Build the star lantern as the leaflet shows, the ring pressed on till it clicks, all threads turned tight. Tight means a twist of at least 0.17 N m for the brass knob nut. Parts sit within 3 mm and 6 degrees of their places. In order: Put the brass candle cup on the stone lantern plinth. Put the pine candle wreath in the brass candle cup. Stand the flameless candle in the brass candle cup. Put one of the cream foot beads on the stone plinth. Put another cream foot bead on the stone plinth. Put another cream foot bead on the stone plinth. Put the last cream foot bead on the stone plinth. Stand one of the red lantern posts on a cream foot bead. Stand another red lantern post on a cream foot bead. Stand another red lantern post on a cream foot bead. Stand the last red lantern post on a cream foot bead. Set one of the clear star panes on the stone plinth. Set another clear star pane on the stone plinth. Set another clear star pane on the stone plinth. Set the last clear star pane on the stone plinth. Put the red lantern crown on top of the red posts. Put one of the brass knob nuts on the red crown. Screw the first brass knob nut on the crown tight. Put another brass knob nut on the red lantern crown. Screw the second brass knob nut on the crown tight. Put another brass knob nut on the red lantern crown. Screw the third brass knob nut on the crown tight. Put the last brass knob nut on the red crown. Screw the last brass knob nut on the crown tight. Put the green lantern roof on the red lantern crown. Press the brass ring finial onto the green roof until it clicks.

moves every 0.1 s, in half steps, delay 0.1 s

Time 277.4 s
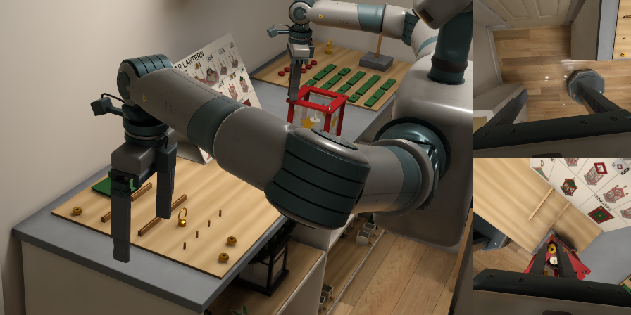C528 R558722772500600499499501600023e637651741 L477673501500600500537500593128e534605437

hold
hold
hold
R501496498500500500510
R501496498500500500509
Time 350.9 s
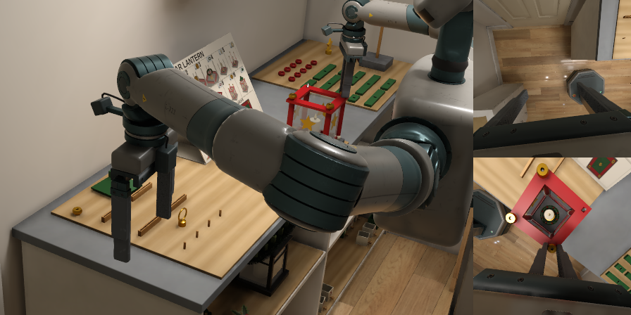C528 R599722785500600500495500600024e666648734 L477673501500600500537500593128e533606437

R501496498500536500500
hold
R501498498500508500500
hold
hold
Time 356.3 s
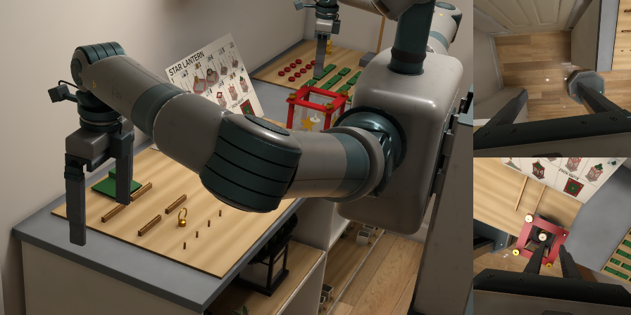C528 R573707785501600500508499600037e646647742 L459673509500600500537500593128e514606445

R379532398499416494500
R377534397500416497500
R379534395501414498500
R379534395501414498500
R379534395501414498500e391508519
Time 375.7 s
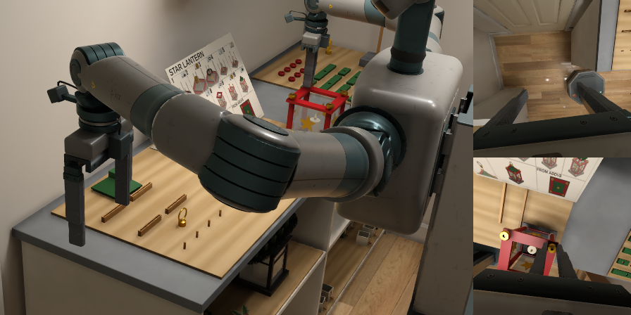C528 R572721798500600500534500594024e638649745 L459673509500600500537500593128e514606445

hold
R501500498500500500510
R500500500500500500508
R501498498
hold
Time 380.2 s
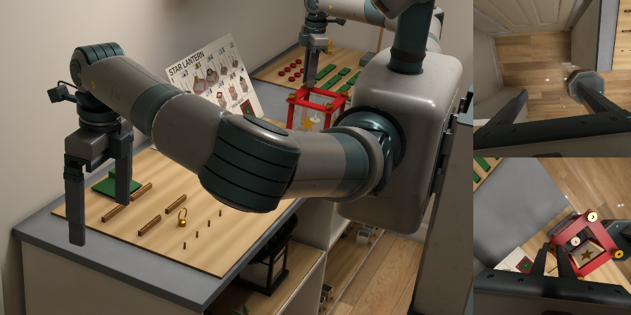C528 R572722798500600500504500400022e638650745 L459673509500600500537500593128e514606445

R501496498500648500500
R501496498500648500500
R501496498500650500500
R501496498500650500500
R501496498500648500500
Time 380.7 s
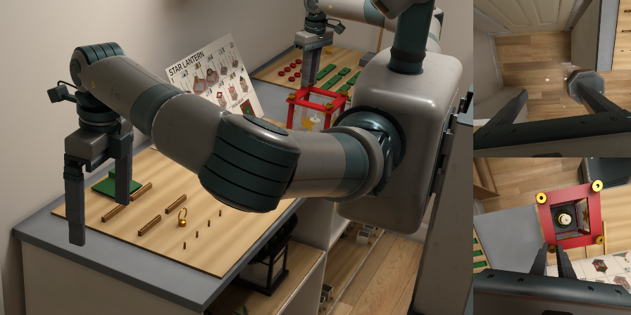C528 R572722798500600499414500448022e638650745 L459673509500600500537500593128e514606445

R501496498500648500500
R501496498501648498500e499494502 Le499500502
R503496500501648498500
R503496500501654498500
R501496498501662498500
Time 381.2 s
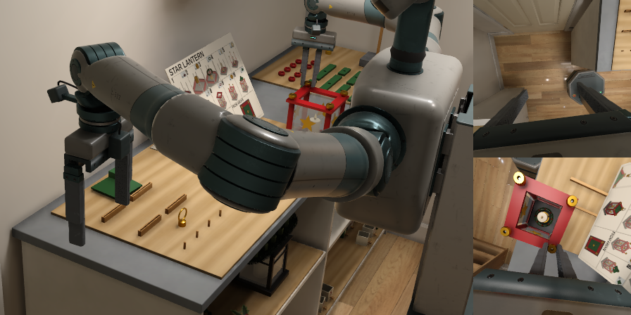C528 R572722798500600499411500546022e638649745 L459673509500600500537500593128e514606445

R503496500500658500500
R501496498500650500500
R501496498500648500500
R501496498500648500500
R502496497500624500500
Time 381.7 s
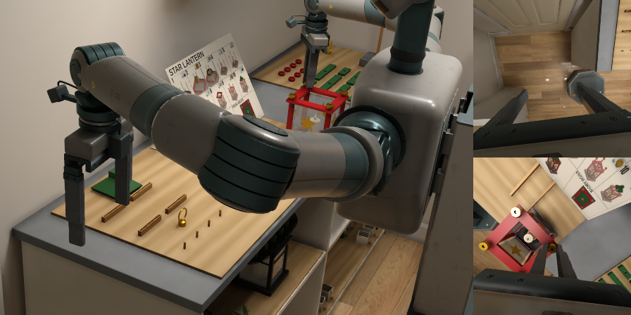C528 R572722798500600500500500600022e638649745 L459673509500600500537500593128e514606445

R502496497500578500500
R502496497500536500500
hold
hold
hold
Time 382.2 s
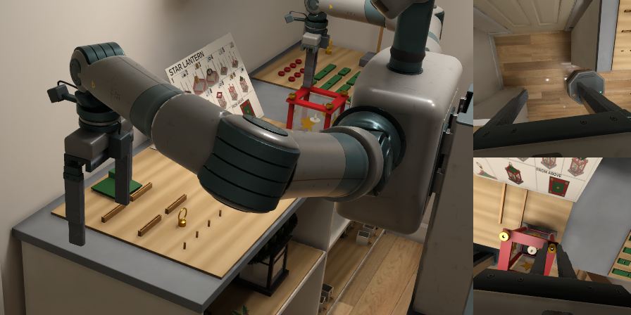C528 R572722798500600500534500594022e638649745 L459673509500600500537500593128e514606445

R502496497500500500510
hold
hold
hold
R501498498500492500500
R500498500500452500500
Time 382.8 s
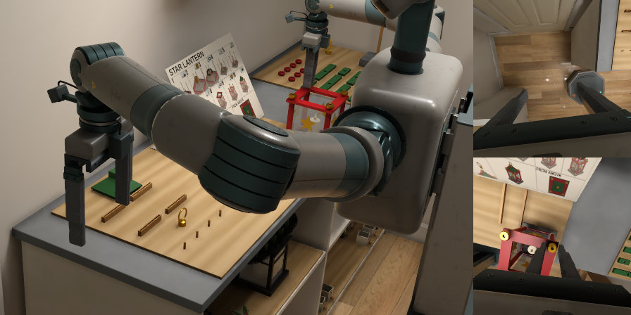C528 R572721798500600500534500594032e638649745 L459673509500600500537500593128e514606445

R501498498500408500500
R501498498500372500500
R501498498500358500500
R501498498500354500500
R501498498502352501500
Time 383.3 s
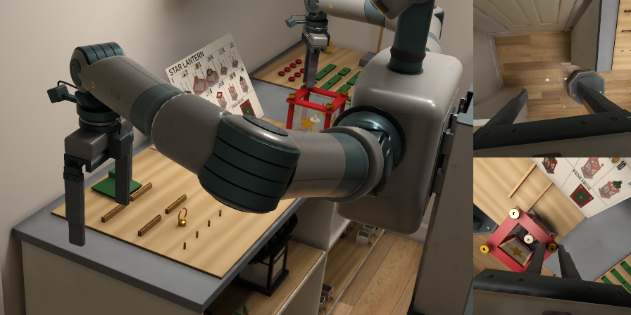C528 R572721798500600499454501589032e638649745 L459673509500600500537500593128e514606445

R501498498502352501500
R502496497502352501500
R502496497500352500500
R501496498500352500500
R501498498500350500500
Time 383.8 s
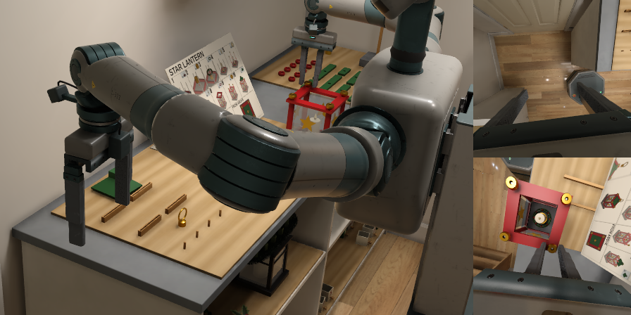C528 R572721798500600500401500515032e638649745 L459673509500600500537500593128e514606445

R501498498500350500500
R501498498500352500500
R501498498502352501500
R501498498502352501500
R502498497500352500500
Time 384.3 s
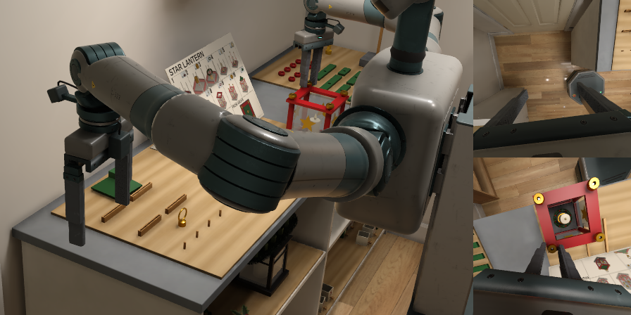C528 R572722798500600500448500415032e638649745 L459673509500600500537500593128e514606445

R501496498500352500500
R501498498500352500500
R501498498500352500500
R501498498500352500500
R501496498500352500500
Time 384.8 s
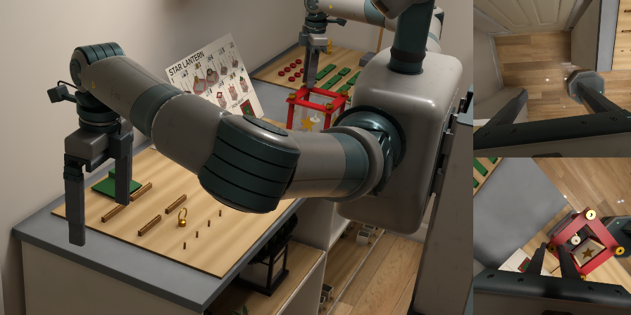C528 R572722798500600500549500413032e638649745 L459673509500600500537500593128e514606445

R501496498500352500500
R502498497500352500500
R502498497500358500500
R501498498500398500500
R501498498500444500486
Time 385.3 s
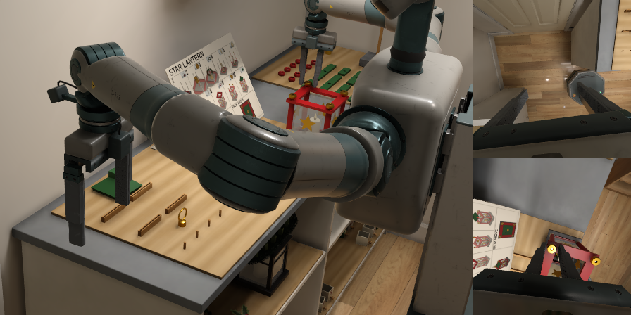C528 R572721798500600500600500494032e638649745 L459673509500600500537500593128e514606445

hold
hold
hold
R502498497500508500500
R502498497500546500493
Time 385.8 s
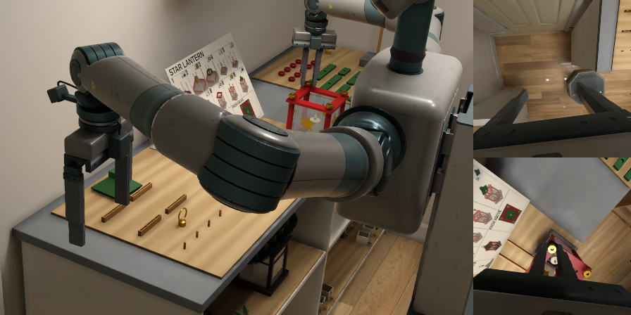C528 R572721798500600500600500502024e638650745 L459673509500600500537500593128e514606445

R502498497500592500504
R502498497500628500500
R502498497500642500500
R502498497500648500500
R501498498500648500500
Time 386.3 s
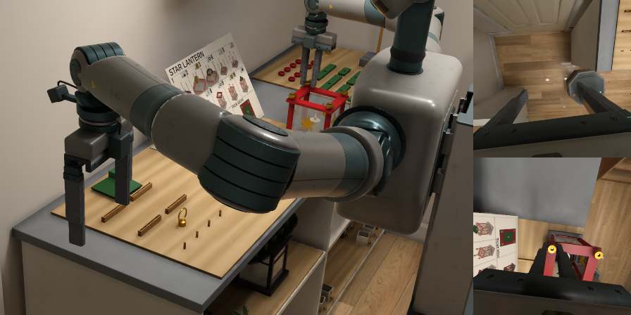C528 R572721798500600500577500436024e638650745 L459673509500600500537500593128e514606445

R501498498500648500500e494496501 Le498500503
R501498498500648500500
R501498498500654500500
R501498498500662500500
R501496498500658500500
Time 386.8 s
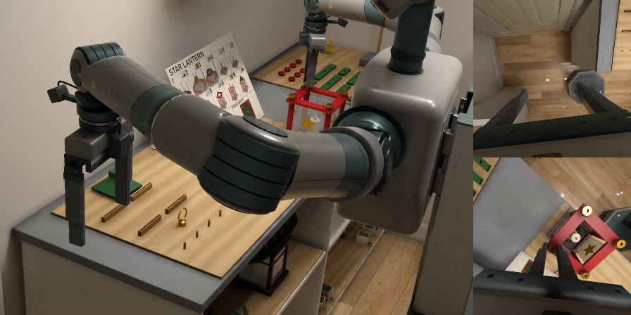C528 R572722798500600500484500401024e638649745 L459673509500600500537500593128e514606445

R501496498500650500500
R501496498500650500500
R501496498500648500500
R501496498500648500500
R501496498500648500500
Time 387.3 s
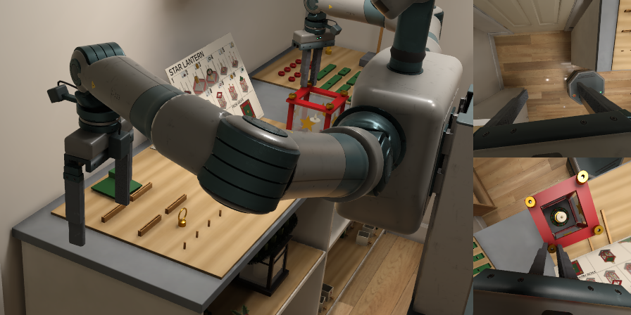C528 R572722798500600499403500477024e638649745 L459673509500600500537500593128e514606445

R501496498500648500500
R501496498500650500500
R503496500501650498500
R503496500501648498500
R503496500501648498500
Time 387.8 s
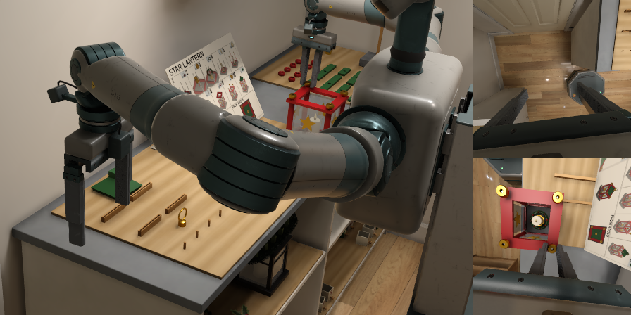C528 R572722798500600499425500567024e638649745 L459673509500600500537500593128e514606445

R503496500500648500500
R501496498500648500500
R502496497500642500500
R502496497500602500500
R502496497500556500500
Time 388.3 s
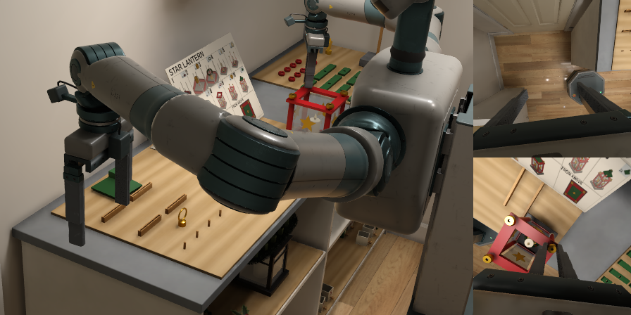C528 R572722798500600500519500598024e638649745 L459673509500600500537500593128e514606445

hold
hold
hold
hold
R502496497500500500510
R502496497500500500508
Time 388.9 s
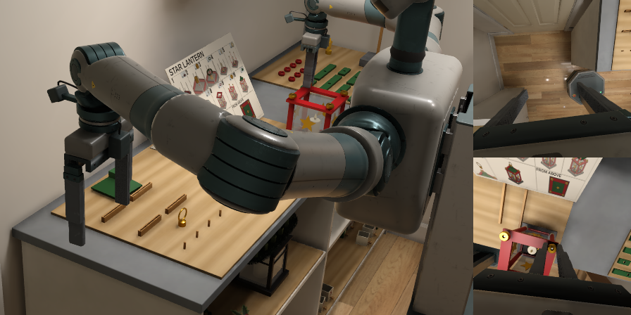C528 R572722798500600500534500594024e638649745 L459673509500600500537500593128e514606444

hold
hold
R501498498500474500500
R500498500500430500500
R501498498500388500500
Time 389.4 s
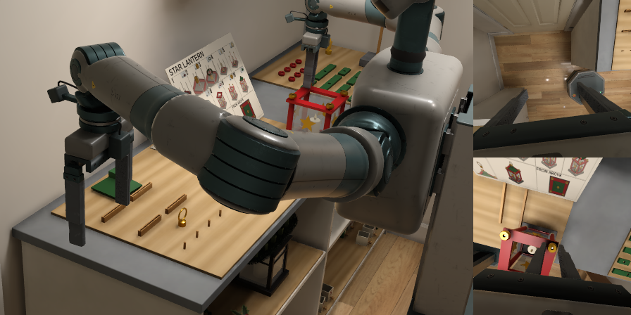C528 R572721798500600500528500596032e638649745 L459673509500600500537500593128e514606445

R501498498500364500500
R501498498500354500500
R501498498500352500500
R501498498502352501500
R502498497502352501500
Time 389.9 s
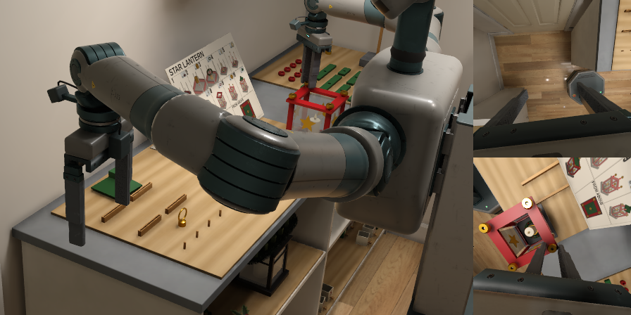C528 R572722798500600499437501577032e638650745 L459673509500600500537500593128e514606445

R502496497502352501500
R501496498500352500500
R501496498500352500500
R501498498500352500500
R501498498500352500500
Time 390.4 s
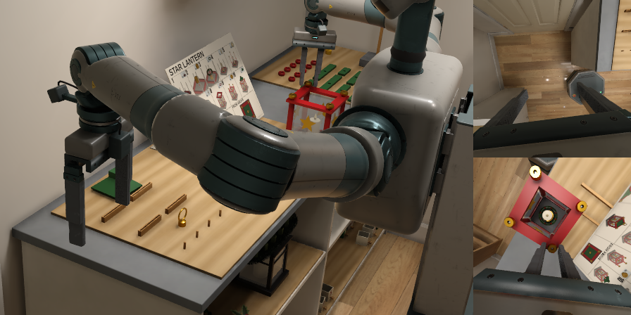C528 R572721798500600500401500483032e638650745 L459673509500600500537500593128e514606445

R501498498500350500500
R501498498500350500500
R502498497500352500500
R502498497500352500500
R501498498500352500500
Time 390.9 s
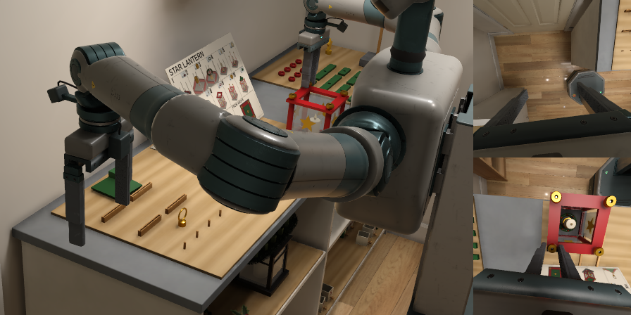C528 R572721798501600500467500406032e638650745 L459673509500600500537500593128e514606445

R501496498499352502500
R501496498499352502500
R501496498500352500500
R501498498500352500500
R501498498500352500500
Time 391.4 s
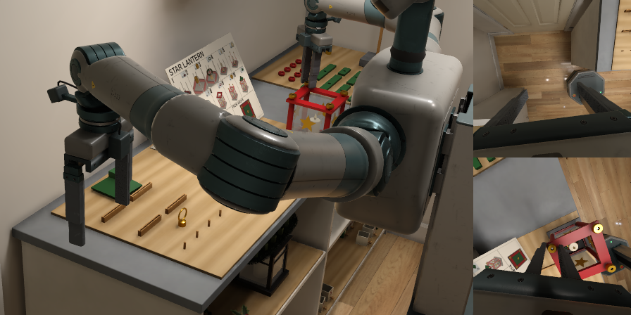C528 R572721798500600500566500425032e638650745 L459673509500600500537500593128e514606445

R502498497500352500500
R501498498500376500500
R501498498500422500500
R501498498500464500486
hold
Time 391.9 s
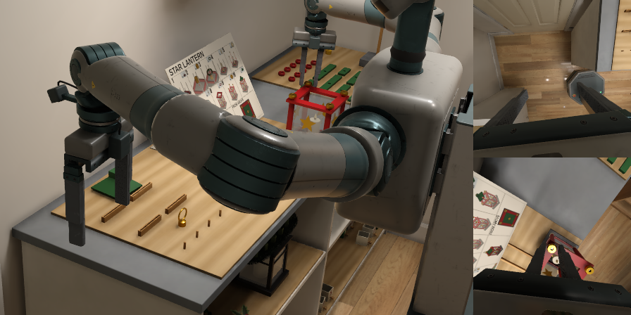C528 R572721798500600500600500500031e638650745 L459673509500600500537500593128e514606445

hold
hold
R502498497500526500495
R502498497500572500500
R502498497500614500500
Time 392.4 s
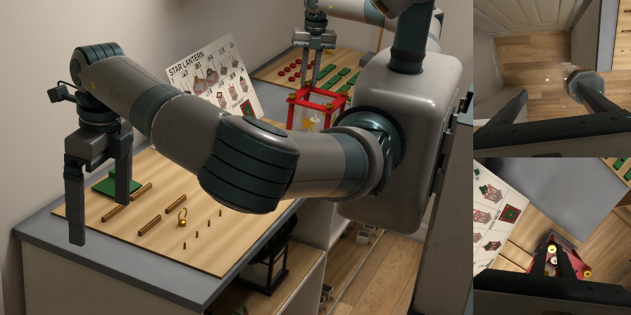C528 R572721798500600500599500490022e638650745 L459673509500600500537500593128e514606445

R502498497500640500500
R502498497500648500500
R501498498500650500500
R501498498500650500500
R501496498500650500500
